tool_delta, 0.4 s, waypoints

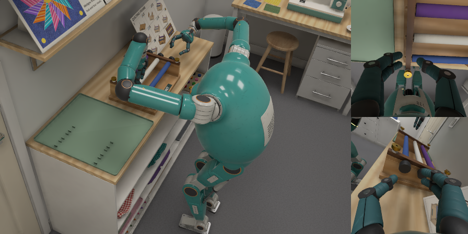R 114 1269 1870, -52 29 -80, -79 -51 33, 50, tips 0 -34 145, 12 33 147, -12 33 147. L -81 1211 1493, 0 100 0, 38 0 93, 29, tips 0 24 145, 12 -23 147, -12 -23 147. Base. Camera 1403, 6 70 71, 100 -8 0

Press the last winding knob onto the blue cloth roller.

done
